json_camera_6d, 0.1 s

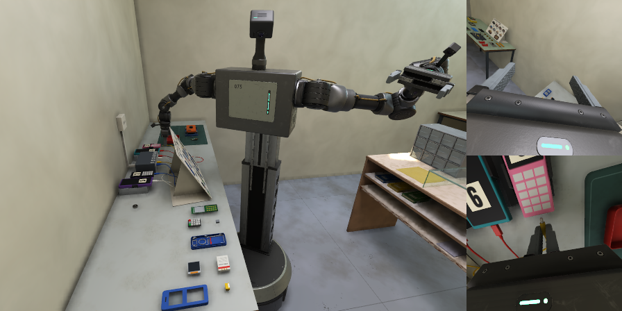R -487 -80 1709, -11 92 39, -19 -40 90, 8. L 477 -183 627, -73 37 -58, -68 -48 55, 110. Base. Camera 696, 2 -91 -41
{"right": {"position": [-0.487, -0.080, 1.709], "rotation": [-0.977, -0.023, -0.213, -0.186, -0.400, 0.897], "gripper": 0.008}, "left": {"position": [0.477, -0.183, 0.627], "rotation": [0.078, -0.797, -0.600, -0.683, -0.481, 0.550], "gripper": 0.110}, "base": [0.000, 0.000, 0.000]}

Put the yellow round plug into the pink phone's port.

{"right": {"position": [-0.490, -0.078, 1.707], "rotation": [-0.977, -0.023, -0.213, -0.186, -0.400, 0.897], "gripper": 0.000}, "left": {"position": [0.477, -0.183, 0.627], "rotation": [0.078, -0.797, -0.600, -0.683, -0.481, 0.550], "gripper": 0.110}, "base": [0.000, 0.000, 0.000]}
